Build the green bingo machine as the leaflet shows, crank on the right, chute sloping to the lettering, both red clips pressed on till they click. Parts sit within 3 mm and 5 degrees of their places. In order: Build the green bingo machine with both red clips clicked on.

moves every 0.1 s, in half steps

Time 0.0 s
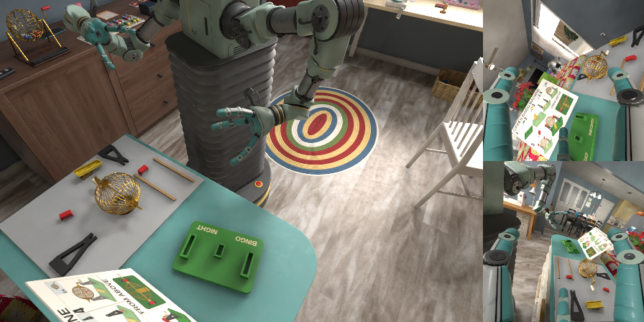C548 R394615486573507432431516429142t500418647i571541647m429541647e377661568 L490636394409507460466541585142t500582647i571459647m429459647e553563409

R501498504 L501496504
R501492504 L501490504
R501478504e498480498 L501476504e498480500
R500460502e498462498 L500458502e498462500
R500446502e500446498 L500446502e498450498
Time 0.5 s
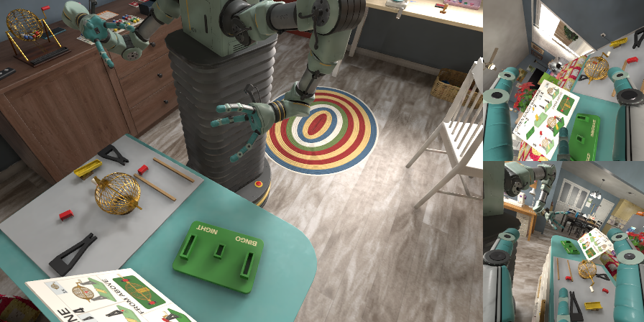C548 R394611486573507432431517429142t500418647i571541647m429541647e377659568 L490632394409507460466541585142t500582647i571459647m429459647e553560409

R500448502e502446502 L502448502e501454496
R501462504e502460502 L501464504e501468496
hold
hold
hold
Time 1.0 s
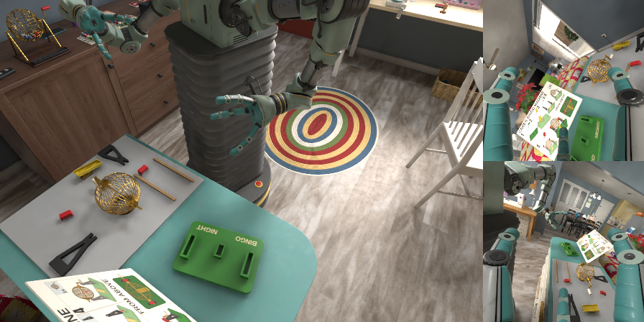C548 R394605486573507432431517429142t500418647i571541647m429541647e377651568 L490627394409507460466541585142t500582647i571459647m429459647e554553409

hold
hold
hold
B500501502
B502503508
L502496502 B504506517
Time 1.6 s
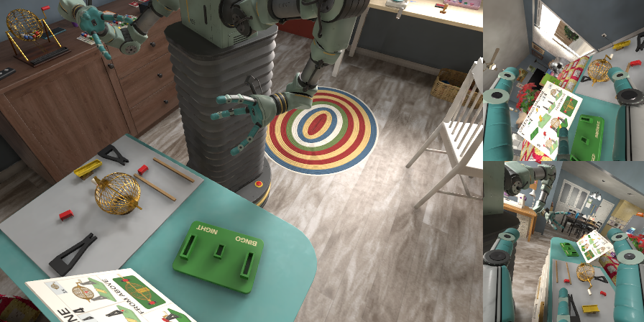C548 R395605485573507432432516429142t500418647i571541647m429541647e377651567 L491626394409507459466541584142t500582647i571459647m429459647e554553409

B507509528
B509513538
B511517548
B513520556
B515523564
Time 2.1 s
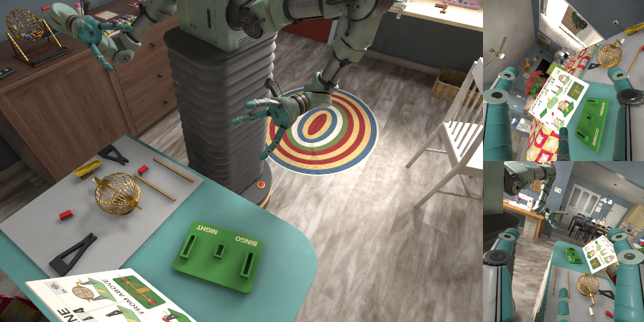C548 R402605464582507443443517420142t500418647i571541647m429541647e374651543 L510626387415507447454541579142t500582647i571459647m429459647e571553411

B516525571
B517527577
B517529581
B518531584
B519531587
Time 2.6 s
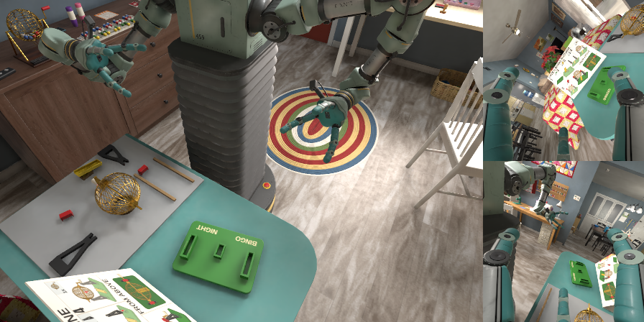C548 R426605428594507467466517407142t500418647i571541647m429541647e377651497 L550626383432507427435541564142t500582647i571459647m429459647e603553422

B519531588
B519531588
B519531586
B518530583
B517528578
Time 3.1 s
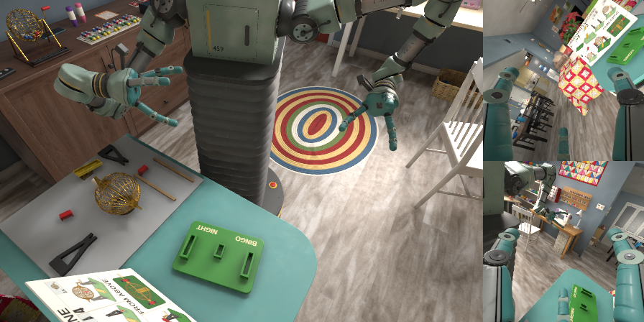C548 R459605399600507493492517402142t500418647i571541647m429541647e395651448 L591626389455507411420541544142t500582647i571459647m429459647e633553444

B516526573
B515524567
R495498503 B514521560
B512518551
B510515542
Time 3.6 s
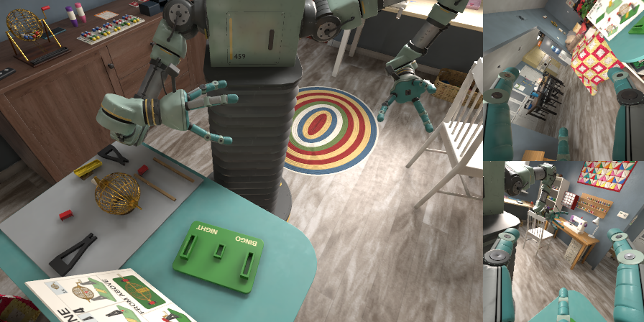C548 R495605382598507519517517403142t500418647i571541647m429541647e418651416 L626626405479507403412541522142t500582647i571459647m429459647e650553466

B507512533
B505507523
B503504512
hold
hold
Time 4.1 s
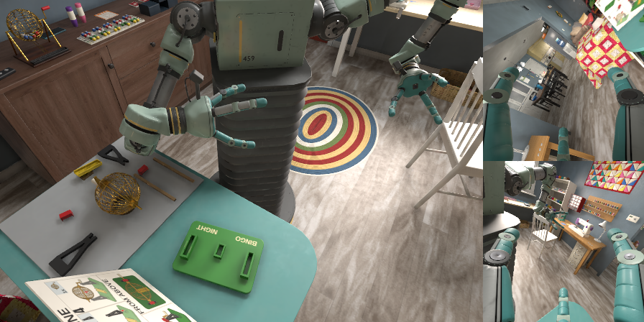C548 R506605378596507526524517404142t500418647i571541647m429541647e427651407 L634626411486507401410541516142t500582647i571459647m429459647e655553473

hold
hold
hold
hold
hold
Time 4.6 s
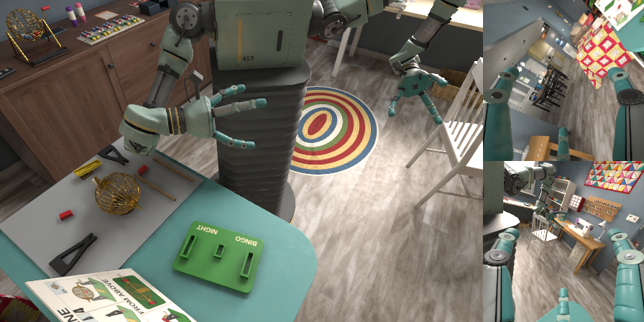C548 R506605378596507526524517404142t500418647i571541647m429541647e427651407 L634626411486507401410541516142t500582647i571459647m429459647e655553473

hold
hold
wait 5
R482502507505500507500t500505500i496498500m504498500
R465508512512498514500t500512500i490494500m510494500
R437518521523498527500i490494500m510494500
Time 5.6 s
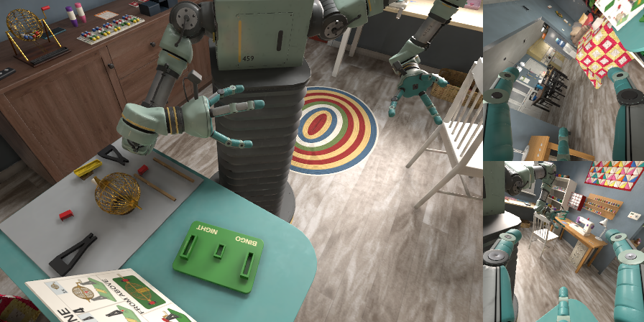C548 R505606379596508526524518405142t500421647i568539647m432539647e425650408 L634626411486507401410541516142t500582647i571459647m429459647e655553473

R415526529533496539500t500509499i491495499m509495499
R391534537543498551500t500506500i491495500m509495500
R376538542550500560500t500505500i490494500m510495500e387426536
R368542544551504566500t500506500i490494500m510494500e386416544
R367542546552506571500t500507500i490494500m510494500e391408549
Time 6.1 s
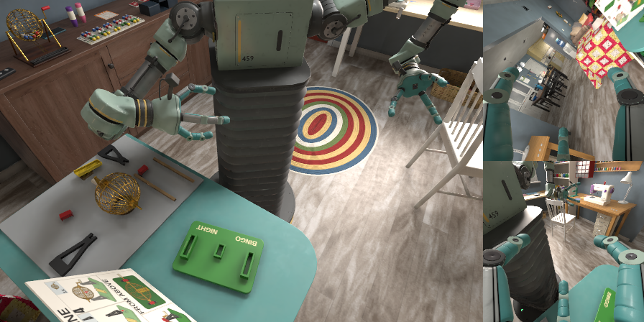C548 R485613386590531532513551415108t500435647i552530647m448531647e403638415 L634626411485507401410541516142t500582647i571459647m429459647e655553473

R367544546549510572500t500508500i490494500m510494500e398400554
R367544546547514574500t500508500i490494500m510494500e408396558
R367548546543518573500t500508500i490494496m510494496e417396564
R368550544539524574500t500508500i490494492m510494492e426398570
R368552542533528573500t500509500i495497495m505497495e438402570
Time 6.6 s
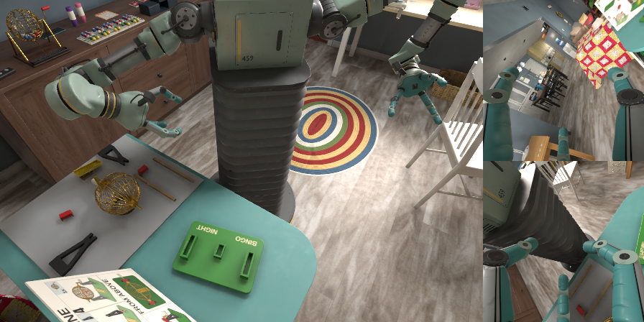C548 R453626397566562542466575443073t500448647i535520643m465520643e383616430 L634626411486507401410541516142t500582647i571459647m429459647e655553473

R368554540527532574500t500510497i496498494m504498494
R368558540519538573500t500512492
R371562539513542572500t500509495i497499499m503498499
R373564537503546570500t500511500i487492494m513492494
R377564536496548564500t500501498i500500499m500500499
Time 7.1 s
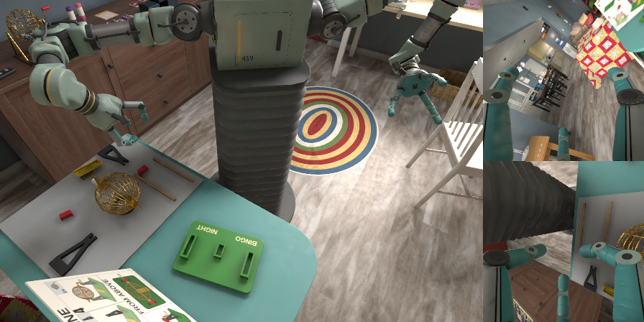C548 R424640405539584538418551472052t500464641i529517638m471516638e374593448 L634626411486507401410541516142t500582647i571459647m429459647e655553473

R378568534489552561500t500504497i496498498m504498498e497352579
R378570530479556557500t500511492i491495496m509495496e506384576
R377576528470560553500t500499497i504503501m496503501e510414575
R379580526463564548500
R379582526457564543500
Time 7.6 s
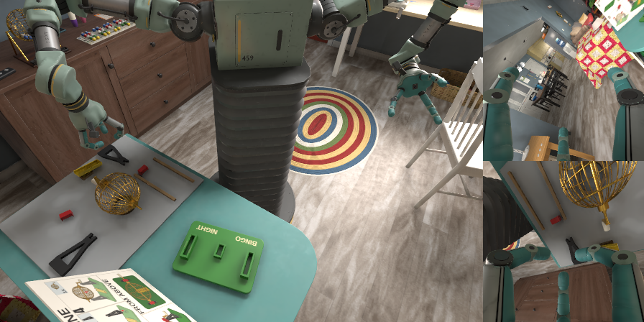C548 R397657411511598514401510508047t500467637i526516636m474516636e375567464 L634626411486507401410541516142t500582647i571459647m429459647e655553473

R382584523452564538500m495502501
R390582520453560532500
R403578518455552524500
R422568514462542517500
R437558509470532511500
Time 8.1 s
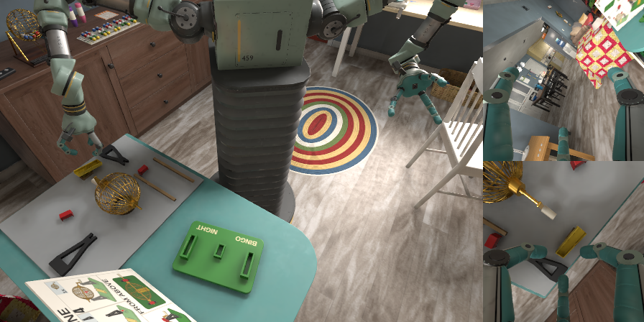C548 R373674415488598483413497548055t500464637i531518637m469518637e375566474 L634626411485507401410541516142t500582647i571459647m429459647e655553473

R459544502478520506500
R474534499487512506500
R486518499493506503500
hold
hold
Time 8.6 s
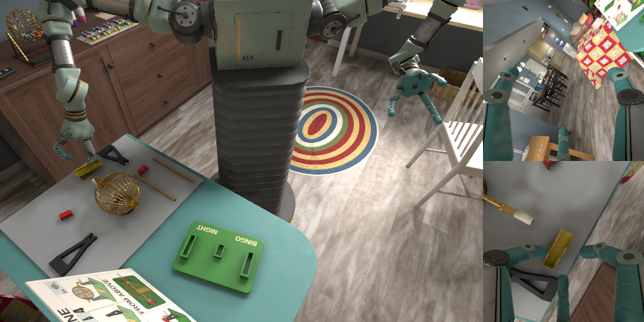C548 R367681415482595475418500557055t500464637i531518637m469518637e374571475 L634626411486507401410541516142t500582647i571459647m429459647e655553473

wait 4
R500496502
hold
hold
hold
R500506500
R498518498500500502500
R495534493
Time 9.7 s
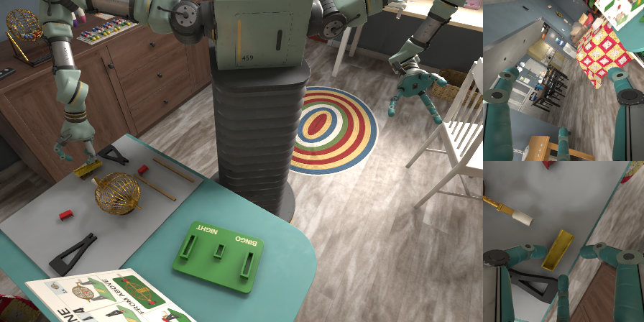C548 R367683415482595475418499557055t500464637i531518637m469518637e374572474 L634626411486507401410541516142t500582647i571459647m429459647e655553473

R492546490
R492550488
R492548488
R494538491
R495526495
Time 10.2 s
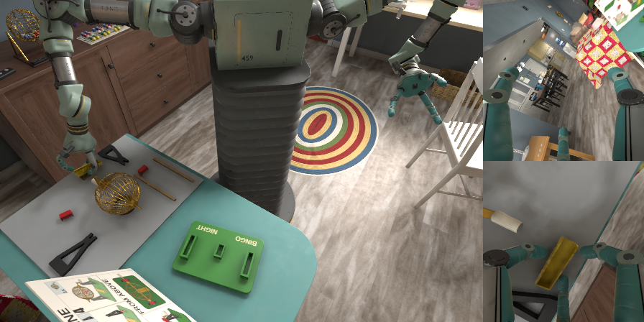C548 R365693412482595475418499557055t500464637i531518637m469518637e373580468 L634626411486507401410541516142t500582647i571459647m429459647e655553473

R498512498
hold
hold
hold
Rt500509496i493495496m508496496
Rt500513496i490494496m511494496
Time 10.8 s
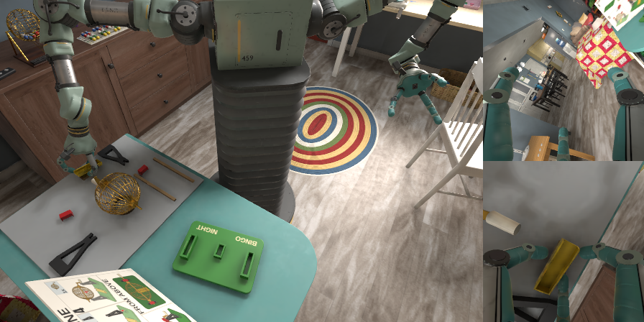C548 R365694412481595475418499557047t500469635i528516635m472516635e372581467 L634626411486507401410541516142t500582647i571459647m429459647e655553473

hold
Rt500503499i494496498m506496498
Rt500491502i495496499m500499499
Rt500495501i496496497m504496497
Rt500502499i494495496m507495496
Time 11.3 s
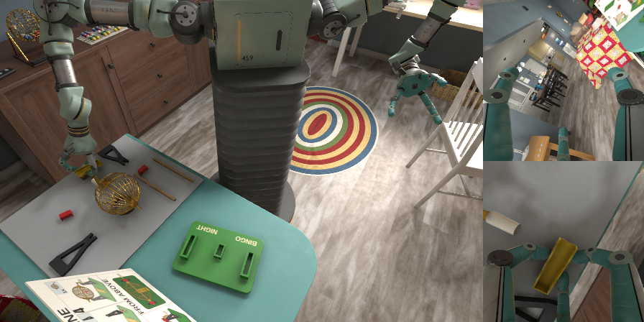C548 R365694412481595475418499557036t500468635i519511632m480512632e372581467 L634626411486507401410541516142t500582647i571459647m429459647e655553473

Rt500509495i489494493m513492493
hold
Rt500511494i490493496m510493496
R500494502t500511494i494493498m506494498
R500488502i496492498
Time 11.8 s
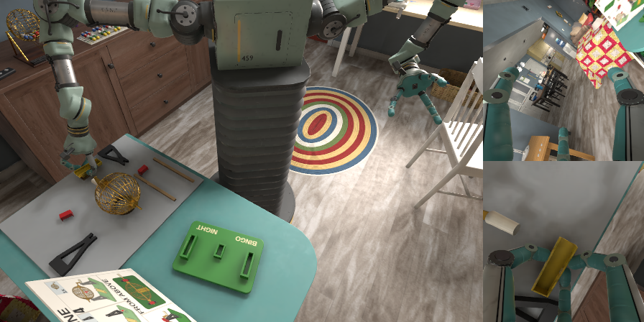C548 R364694412481595475418499557023t500471634i510510630m489510630e372581467 L634626411486507401410541516142t500582647i571459647m429459647e655553473

R502480502t500510495m504493497
R502470502i498491496m504492496
R502464502
R502462502e504482523
R502468502e503486519
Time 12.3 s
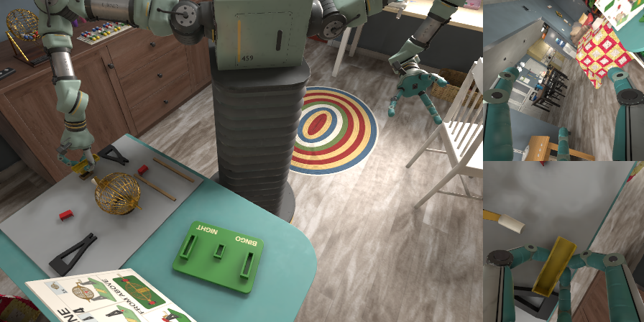C548 R365688412481595475418499557023t500470634i511509630m489509630e373577470 L634626411486507401410541516142t500582647i571459647m429459647e655553473

R500476500i498490496m503492497
R500482500
hold
hold
Rm501492497
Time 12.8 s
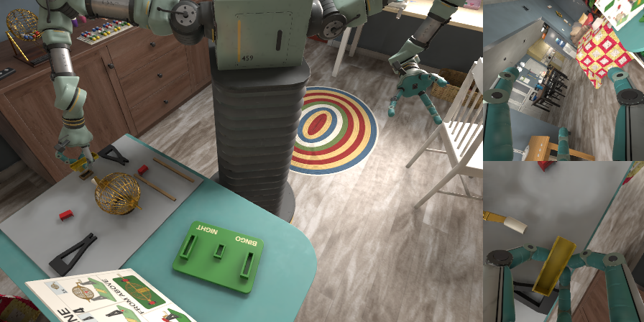C548 R365686412481595475418499557023t500469634i511509630m489509630e373576472 L634626411486507401410541516142t500582647i571459647m429459647e655553473

hold
hold
R502482500i499490496
R507462497
R523434486498500500500
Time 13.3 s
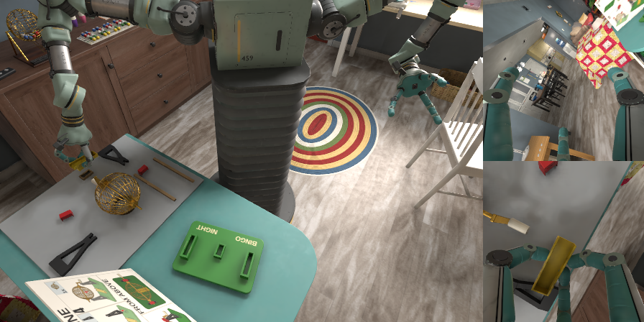C548 R365682411481595475418499557023t500469634i511508630m489508630e374574473 L634626411486507401410541516142t500582647i571459647m429459647e655553473

R542416473498498500500
R568406452498496500500m501491497
R589406435498494500500
R606416422498492498500
R614426415496492497500
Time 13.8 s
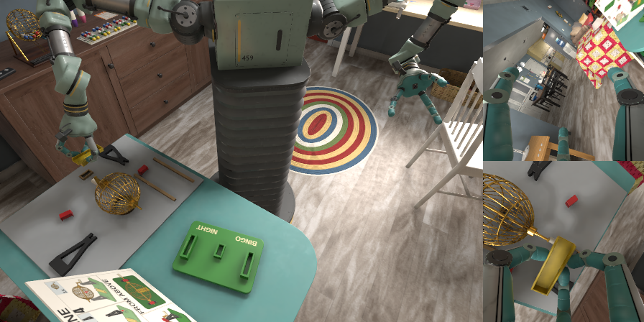C548 R382663398483595473416500554023t500469634i511508630m488507631e374570473 L634626411486507401410541516142t500582647i571459647m429459647e655553473

R618438414496492497500
R620446413496492499500
R624456413498492500500
R628468414498492500500
R632482415496492497500
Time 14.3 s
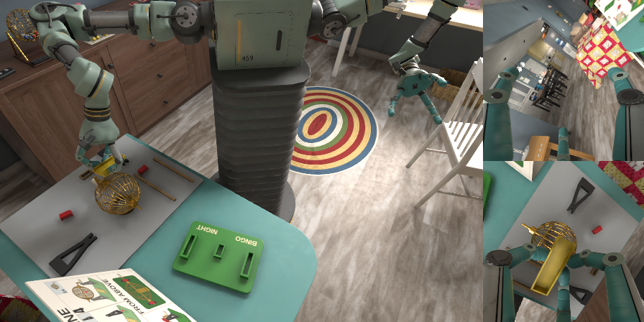C548 R405654381485594470413502549023t500469634i511508630m488507631e373586454 L634626411486507401410541516142t500582647i571459647m429459647e655553473

R636494418496494497500e541630355
R637506422496494497500e563612349
R638518424498494500500
R638530428498492500500
R635542432498492500500e591546371
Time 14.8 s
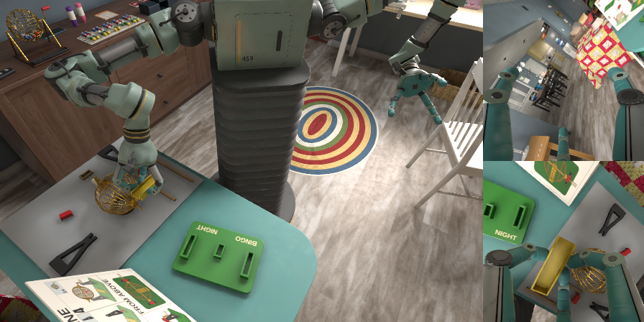C548 R437657361488594468410504544023t500469634i511508630m488507631e385610422 L634626411486507401410541516142t500582647i571459647m429459647e655553473

R634552436496492499500e594520381
R631558439496494499500e592498389
R629564441496494499500e599496396
R627568442498494500500e606492402
R623572444498492500500e606488412
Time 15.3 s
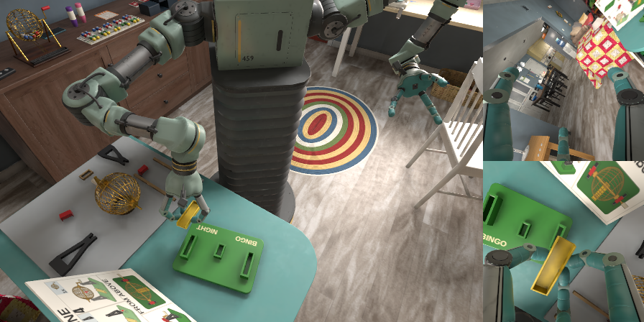C548 R465671346489593466408504540023t500469634i511508630m488507631e405612398 L634626411486507401410541516142t500582647i571459647m429459647e655553473

R614570448498494498500e608490423
R594566457496494497500e594504444
R573560467e578514462
R546550480e555514476
R526538491
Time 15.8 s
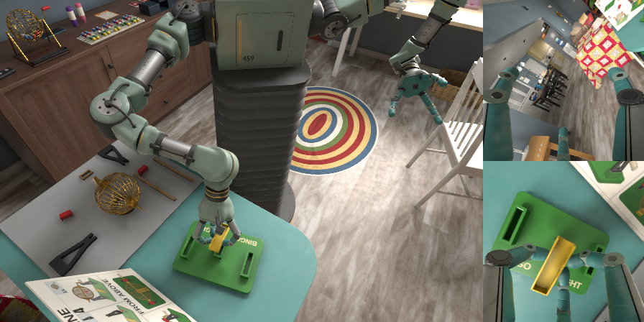C548 R483685338491593464407505537023t500469634i511508630m488507631e424612385 L634626411486507401410541516142t500582647i571459647m429459647e655553473

R511522498
R502508500
hold
hold
R498498502500498500500
R497502506500494498500
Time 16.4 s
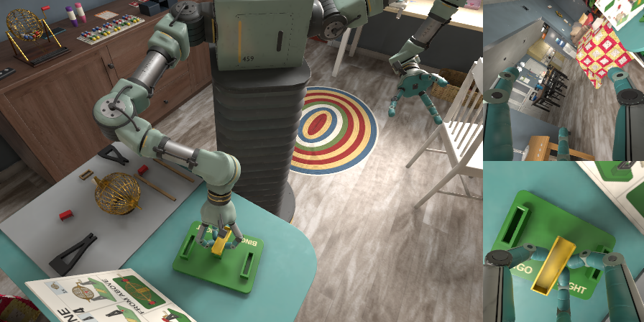C548 R484687337491593464407506537023t500469634i511508630m488507631e426613385 L634626411486507401410541516142t500582647i571459647m429459647e655553473

R497504507500492498500
R495508507
R497508506500496498500
R497510504
R498508502
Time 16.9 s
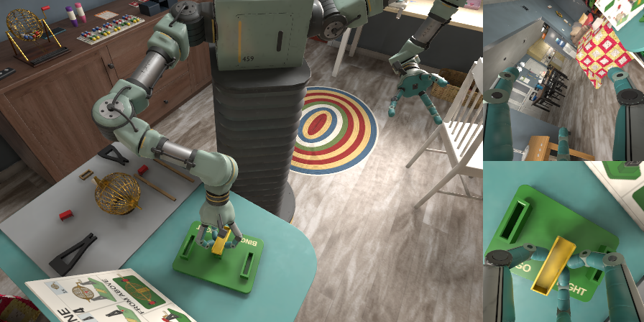C548 R484689338494593464406507533023t500469634i511508630m488507631e425614386 L634626411486507401410541516142t500582647i571459647m429459647e655553473

R498508502
R498508502
R498510502
R498510502
R498510502
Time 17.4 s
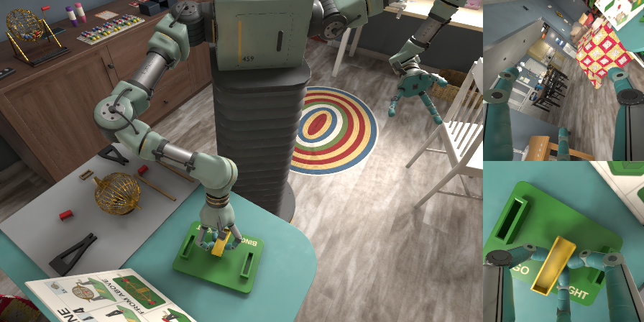C548 R484691338494593464406507533023t500469634i511508630m488507631e425616386 L634626411486507401410541516142t500582647i571459647m429459647e655553473

R500508502
R500506502
hold
R498498502500500500500
hold
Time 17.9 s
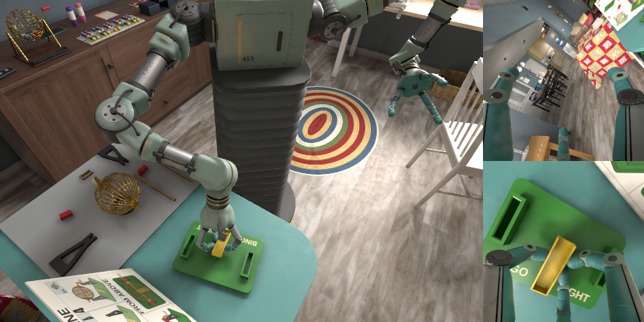C548 R484693338494593464406507533023t500469634i511508630m488507631e425617386 L634626411486507401410541516142t500582647i571459647m429459647e655553473

hold
Rt500506498i499496499m501496499
Rt500501500i499500500m501500500
R498496502t500499501i501501500m499501500
R498496502t500498504i503501500m497501500
R498496502t500497505i504502500m496501500
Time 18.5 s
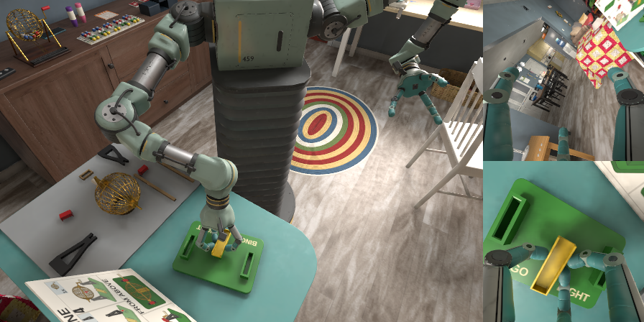C548 R484693338494593464406507533025t500467635i511509630m488509631e425617386 L634626411486507401410541516142t500582647i571459647m429459647e655553473

Rt500493509i512506501m488505501
Rt500493507i515508504m483508504
Rt500497502i513506504m487507504
Rt500502496i508504503
Rt500505493i504501501
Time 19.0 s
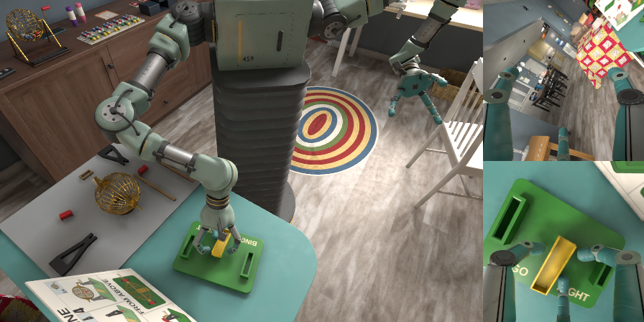C548 R484692338494593464406507533053t500461642i527516634m472516635e425616386 L634626411486507401410541516142t500582647i571459647m429459647e655553473

R498494502t500507492i500499499m501499498
R497482507500498500500t500506493i499499499m501499499
R490468512502496502500t500507495i495497498m505497498
R465454514503484507500t500501499i499500500m501500500
R433450510504470513500t500502500i496498498m505498498
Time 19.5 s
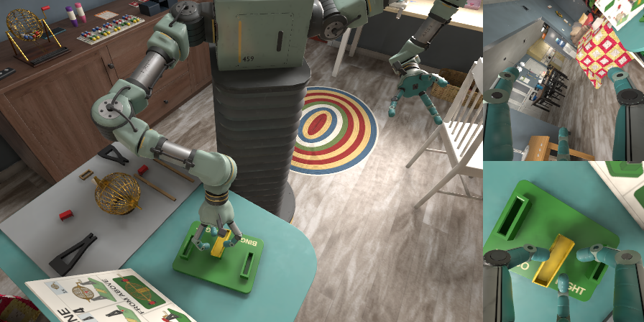C548 R483688339494593465405505530045t500468634i525515633m474515633e423613386 L634626411486507401410541516142t500582647i571459647m429459647e655553473

R394462499505452519500t500499500i502501499m499501499
R370480490506440523500t500499500i502501500
R352496484510436524500t500499499
R346502487512438523500
R345500493515444517500
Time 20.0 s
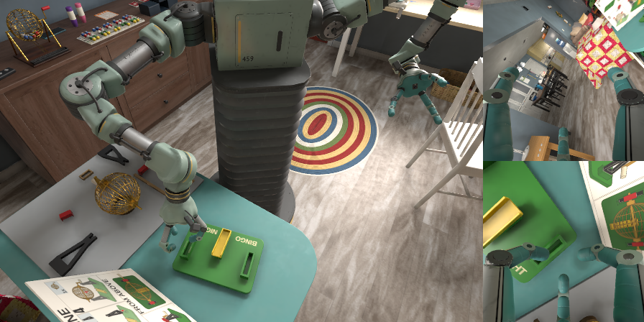C548 R456684338493594467401489489047t500468633i527516633m473516632e406604395 L634626411486507401410541516142t500582647i571459647m429459647e655553473

R345500503518450514500
R346496510521458508500
R346494516523462506500
R348492520526466503500
R349492525526466501500
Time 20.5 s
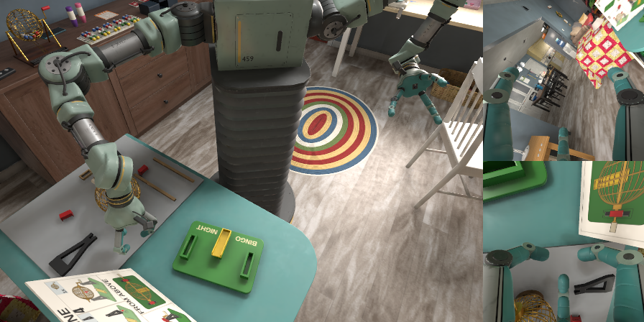C548 R423684340496598481411487457047t500468633i527516633m473516632e392598408 L634626411486507401410541516142t500582647i571459647m429459647e655553473

R355494526527470499500
R365496524525472499500
R384504521521476498500
R405508517517480497500
R434516514511486498500
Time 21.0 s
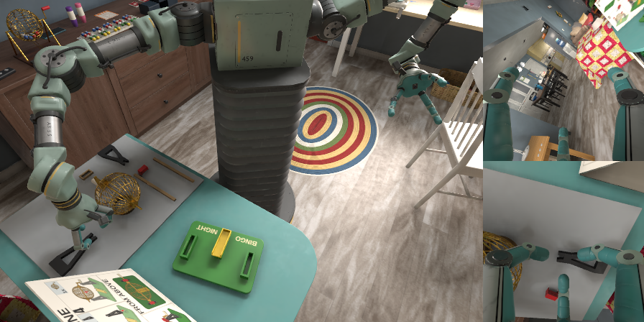C548 R395685346500600497421498439047t500468633i527516633m473516632e389597412 L634626411486507401410541516142t500582647i571459647m429459647e655553473

R462518509506492499500
R482514507
R493506503502498502500
hold
R500496502
